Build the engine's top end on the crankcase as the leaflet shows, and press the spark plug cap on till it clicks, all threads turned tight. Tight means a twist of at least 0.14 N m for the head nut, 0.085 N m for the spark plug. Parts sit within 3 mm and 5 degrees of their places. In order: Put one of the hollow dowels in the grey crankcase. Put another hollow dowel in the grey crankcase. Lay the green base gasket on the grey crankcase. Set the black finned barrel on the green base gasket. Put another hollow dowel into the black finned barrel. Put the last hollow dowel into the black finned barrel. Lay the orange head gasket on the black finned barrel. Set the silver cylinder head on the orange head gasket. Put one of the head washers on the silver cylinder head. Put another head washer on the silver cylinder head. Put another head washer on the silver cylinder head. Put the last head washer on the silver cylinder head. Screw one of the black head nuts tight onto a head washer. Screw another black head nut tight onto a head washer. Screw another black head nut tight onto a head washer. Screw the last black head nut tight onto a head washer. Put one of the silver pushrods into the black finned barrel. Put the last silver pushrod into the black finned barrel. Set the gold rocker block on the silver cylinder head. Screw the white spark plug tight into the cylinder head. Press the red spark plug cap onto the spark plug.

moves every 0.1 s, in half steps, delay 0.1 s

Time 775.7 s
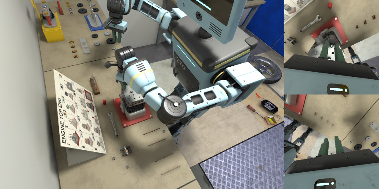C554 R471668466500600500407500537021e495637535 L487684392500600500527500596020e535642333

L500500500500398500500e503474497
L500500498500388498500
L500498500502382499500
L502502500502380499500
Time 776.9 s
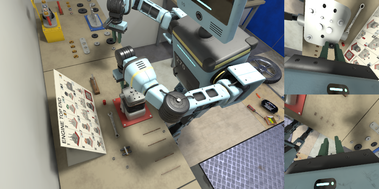C554 R471668466500600500407500537021e495636535 L487684392500600500427500432020e536636333

L500500500500380500500
L500500500500380500500
L500500500502380499500e502486499
L500500500502382499500
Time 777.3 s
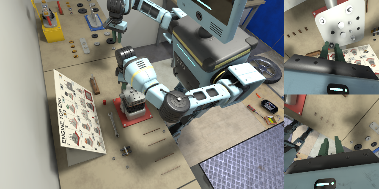C554 R471668466500600500407500537021e495636535 L488684392500600500507500400020e536634332

L500498500500382500500
L500500500500380500500
L500500500500380498500
L500500500500380498500
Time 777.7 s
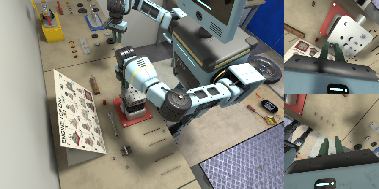C554 R471668466500600500407500537021e495636535 L487684392500600500582501442020e536632332

L500500500500380500500
L500500500500390500480
L500500500500432498500
L500500500500476498500
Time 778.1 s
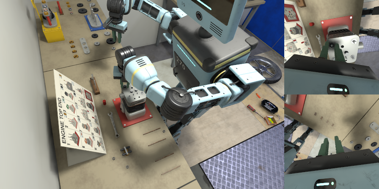C554 R471668466500600500407500537021e495636535 L488684392500600500599500512013e537631333

L500500500500496500500
L500500500500506500500
L500500500500540500500
L500500500500578502500
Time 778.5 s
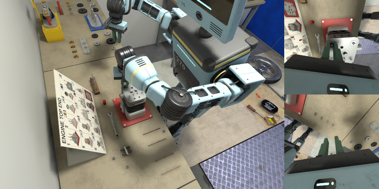C554 R471668466500600500407500537021e495636535 L487684392500600500600500509012e537631333

L500500500500602502500
L500500500500612500500
L500500500500618500500
L500500500500620502500
